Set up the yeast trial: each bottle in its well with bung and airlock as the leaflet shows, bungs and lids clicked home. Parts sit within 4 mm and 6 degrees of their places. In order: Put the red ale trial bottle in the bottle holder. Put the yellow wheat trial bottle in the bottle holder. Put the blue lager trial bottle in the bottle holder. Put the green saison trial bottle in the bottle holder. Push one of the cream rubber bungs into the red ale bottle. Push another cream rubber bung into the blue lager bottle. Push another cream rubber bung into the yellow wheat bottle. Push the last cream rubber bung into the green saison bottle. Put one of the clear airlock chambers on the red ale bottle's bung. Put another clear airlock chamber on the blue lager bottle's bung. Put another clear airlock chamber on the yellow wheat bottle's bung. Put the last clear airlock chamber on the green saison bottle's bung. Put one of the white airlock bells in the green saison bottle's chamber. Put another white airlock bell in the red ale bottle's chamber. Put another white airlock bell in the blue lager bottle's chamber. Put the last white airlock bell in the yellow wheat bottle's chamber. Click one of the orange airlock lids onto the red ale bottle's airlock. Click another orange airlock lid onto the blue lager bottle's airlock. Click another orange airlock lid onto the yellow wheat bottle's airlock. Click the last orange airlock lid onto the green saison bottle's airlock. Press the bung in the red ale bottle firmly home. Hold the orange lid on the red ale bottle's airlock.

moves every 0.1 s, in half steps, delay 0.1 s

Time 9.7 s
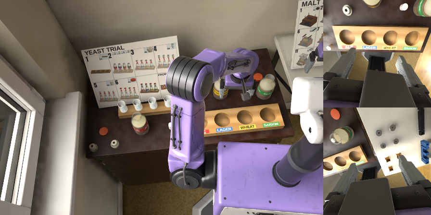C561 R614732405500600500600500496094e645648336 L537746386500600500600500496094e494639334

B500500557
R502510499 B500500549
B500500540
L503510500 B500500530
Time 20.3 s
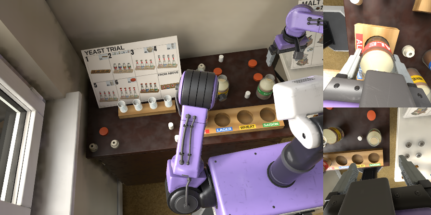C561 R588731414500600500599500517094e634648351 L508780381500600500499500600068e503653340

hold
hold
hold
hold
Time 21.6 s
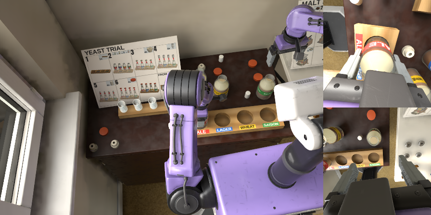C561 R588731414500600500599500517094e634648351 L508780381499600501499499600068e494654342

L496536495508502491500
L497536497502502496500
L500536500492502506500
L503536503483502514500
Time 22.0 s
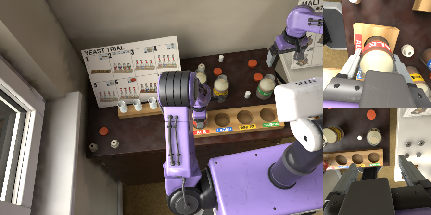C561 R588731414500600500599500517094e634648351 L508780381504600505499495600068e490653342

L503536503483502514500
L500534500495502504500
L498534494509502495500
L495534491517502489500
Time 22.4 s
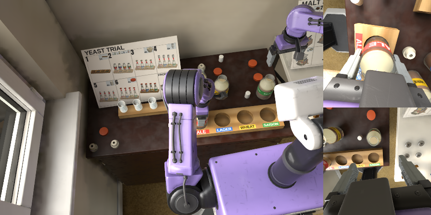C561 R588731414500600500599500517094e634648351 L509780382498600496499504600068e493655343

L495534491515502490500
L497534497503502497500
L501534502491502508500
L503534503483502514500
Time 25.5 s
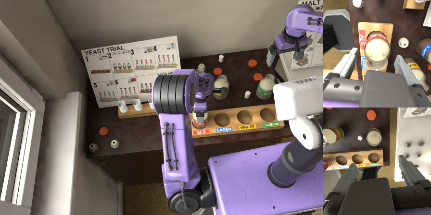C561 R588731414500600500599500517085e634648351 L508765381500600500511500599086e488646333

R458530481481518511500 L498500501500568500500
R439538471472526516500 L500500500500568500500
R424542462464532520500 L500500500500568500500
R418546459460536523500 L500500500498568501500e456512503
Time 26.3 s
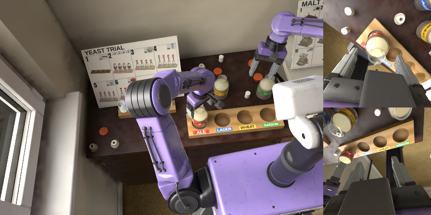C561 R564741403472590466595520475064e628658364 L508760382500600500586500550086e471649332

R422538466457540526500 L500500500498568501500
R422536466457542526500 L500500500498568501500
R423536468457542526500 L500500500500568500500e459522503
R422536469457542526500 L502500499500568500500
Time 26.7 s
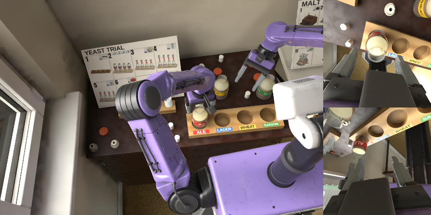C561 R549746397448572453581523446064e629668371 L508758382499600500600501508086e464652333

R420536470457540526500 L499502498499568498500
R419536472457540526500 L500500500500568500500
R419538472457542526500 L500500500500566500500e467524501
R417540470457542526500 L500500500500568500500
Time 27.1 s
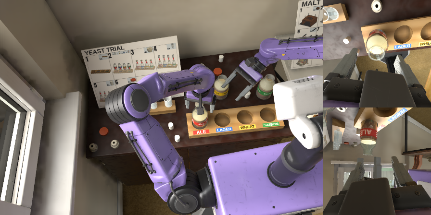C561 R536751392429552452564517425064e629677375 L508756382500600500595500469086e459655333

R419540472460538523500 L502500499498568501500
R424538475464534520500 L500498500500568500460
R442534481478522514500 L500498500500568500460e474524501
R460528484 L499498498500566500460
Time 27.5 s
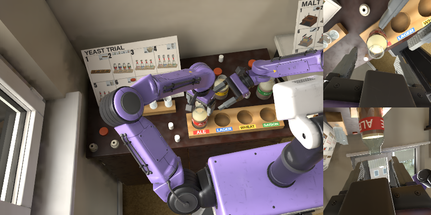C561 R521756387413528460542503409064e630692379 L508754382500600500573500432086e454659333

L500490500500558500460
R493514495500502500500 L500484500500546500463
R499510498 L502498499500528500500
L502516499
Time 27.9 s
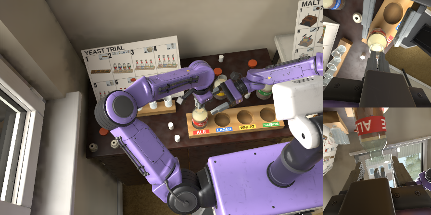C561 R516759385410524463538500407064e628697380 L508751382500600500542500409008e450662332

L500526500
hold
L500512500
hold
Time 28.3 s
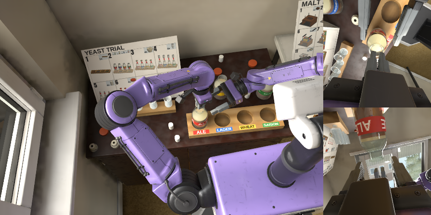C561 R516759385410524464537500407064e628697380 L508752382500600500537500407008e450663333

hold
hold
R493512498 L500514500
R484516493 L500518500
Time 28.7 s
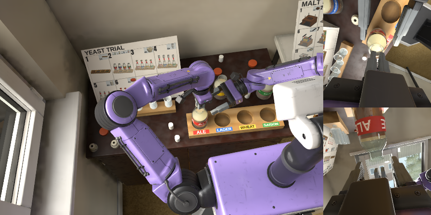C561 R516759384410524464537500407064e628697380 L508752382500600500537500407008e450663333

R468522487 L500522500
R457526484 L500522500
R451528482 L500522500e498510507
R453526482 L500522500
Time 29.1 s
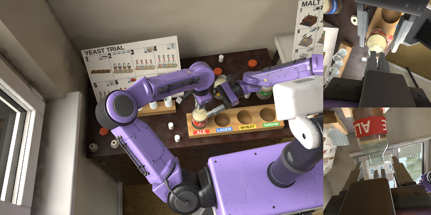C561 R511760382410524464538500407064e624699381 L508754382500600500537500407008e450663334

R463522484 L500520500
R475518489 L500520500
hold
R496510498
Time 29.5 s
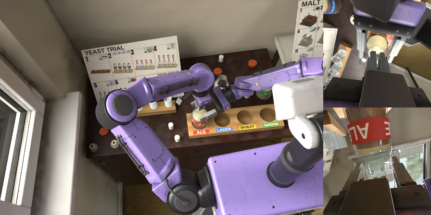C561 R503763380410524464537500407064e618702382 L508756382500600500537500407008e450665335

hold
R500510500500500500460
R500510500500500500460
R500510500500500500460
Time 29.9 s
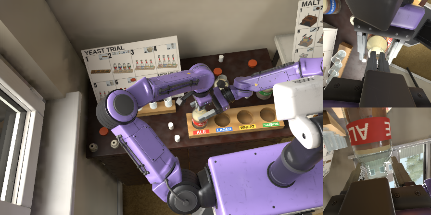C561 R503763380410524464537500407046e618702382 L508756382500600500537500407008e450665335

R502510499500500500490
R502510499501500502490
R502510499501500502490
L500510500
L500516500
L500522500
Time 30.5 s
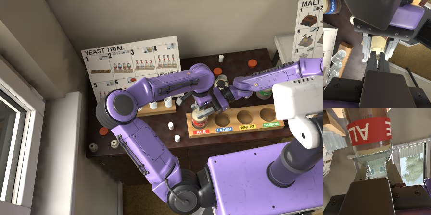C561 R503763380410524463538500407040e618702382 L508756382500600500537500407008e450665335

L502526499
L502526499
L502522499
hold
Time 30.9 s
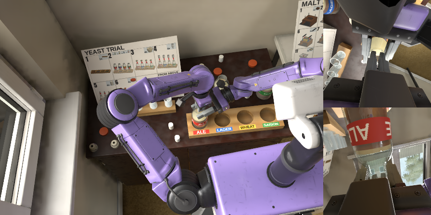C561 R503763380410524463538500407040e618702382 L508759382500600500537500407008e450666336

hold
R500514500 L500516500
R500518500 L500520500
R500522500 L500524500
R500526500502500499500 L500526500
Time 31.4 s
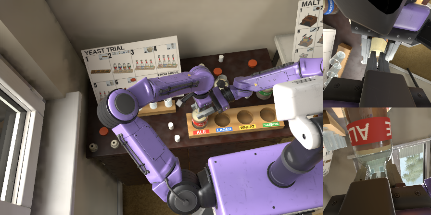C561 R503763380410524463538500407040e618703382 L508759382500600500537500407008e450666336

R500530500 L498530501
R501534502 L498534501
R500536503 L498538501
R498540501 L497540500
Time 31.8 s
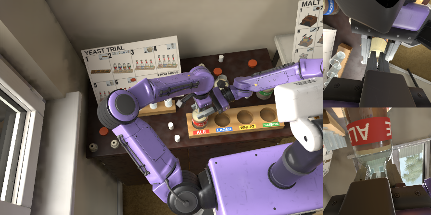C561 R503763379410523463538500407040e618703382 L508759382501600501537501407008e450666336

R495540497 L493540498
R492540494 L489540493
R496540498 L493540498
R501540504 L500540506
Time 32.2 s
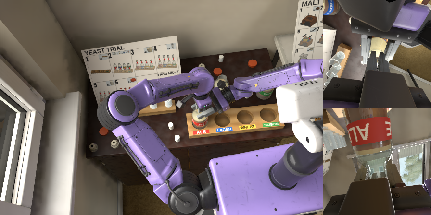C561 R503763379410523463538501407040e617703382 L508759381501600502537501407007e449666336

R505540512 L505540512
R507540515 L506540516
R503540510 L503540510
R497540503 L494540502e499512508
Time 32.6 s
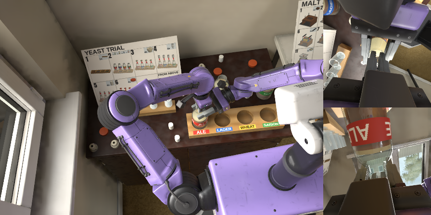C561 R503763380410522462539500408040e618704382 L509760382501600501537501407008e451666337

R491540495 L488540495
R488540492 L485540492
R492540496 L489540496
R498540504 L497540505
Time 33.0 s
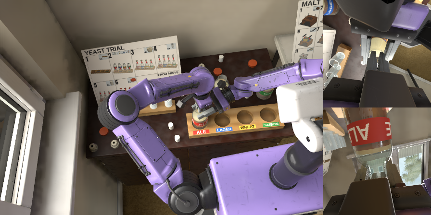C561 R503763379410524463538501408039e617703382 L509760381501600502537501407007e449666336

R502540512 L502540512
R504540515 L504540515
R501540510 L501540510
R495540504 L495540504
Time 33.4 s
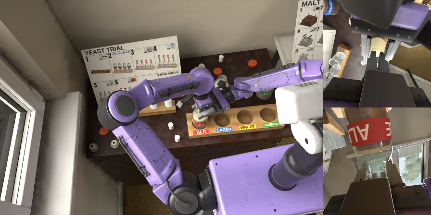C561 R503763379410522463539501408039e618704382 L509760381501600501537501407008e450667337

L493540501
hold
hold
R495540504
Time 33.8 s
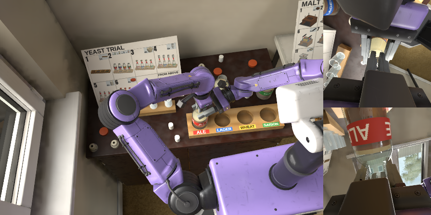C561 R503763379410523462539501408039e617703382 L509760381501600501537501407008e450666337

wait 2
R498540501 L498540501
R502540499 L500540500
R504540499 L503540497
R507540496 L506540495
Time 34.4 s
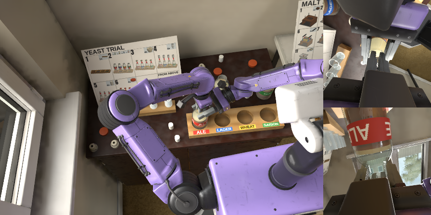C561 R503763379410523462539501408039e618703382 L509760381501600501537501407008e450666336

R509540495 L508540494
R511540491 L511540491
R508540488 L507540486
R504540483 L504540483
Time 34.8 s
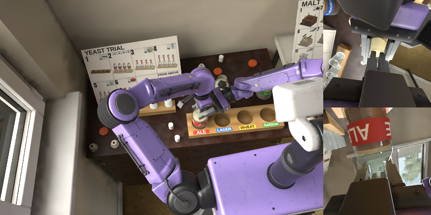C561 R503763379410523463539502408039e619703382 L509760381500600502537502407007e451665337

R507540489 L505540488
R512540495 L510540494
R516540500 L517540501
R519540505 L519540505
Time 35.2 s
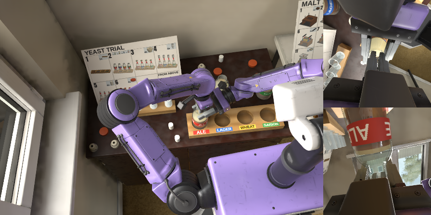C561 R504763379410523463538503408039e619703382 L509760381500600503538502407007e451665336

R516540500 L516540500
R509540492 L508540491
R503540485 L501540483
R500540482 L499540480
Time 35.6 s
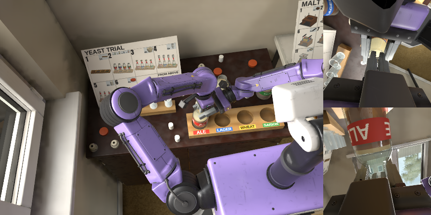C561 R504763379410522463539502408039e620703382 L510760381499600502538502407007e453665337

R503540487 L501540486e494518508
R509540495 L508540494e503520516
R513540500 L513540500e508520522
R515540503 L517540504
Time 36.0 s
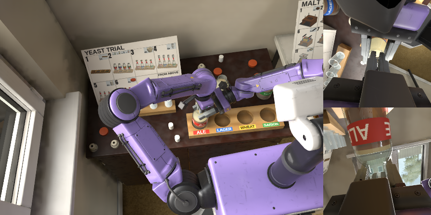C561 R504763379410523464538503408039e620703382 L510760381499600503538503407007e451665337

R513540500 L513540500
R506540492 L506540492
R503540487 L501540486
R499540483 L499538483
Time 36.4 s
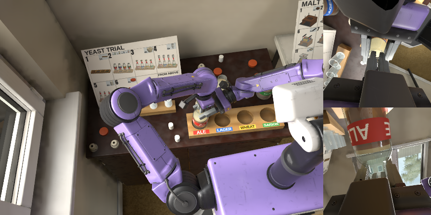C561 R504763379410523463538502408039e620703382 L510760381499600502538502407007e452665337

R503540487 L501540486
R508540494 L508540494
R513540500 L511540501
R514540504 L515540506
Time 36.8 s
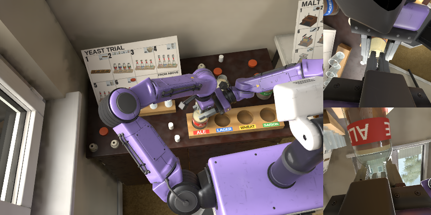C561 R504763379410523464538503408039e620703382 L510760381499600503538503407008e452665337

R513540500 L511540501
R508540494 L508538494
hold
L504538492
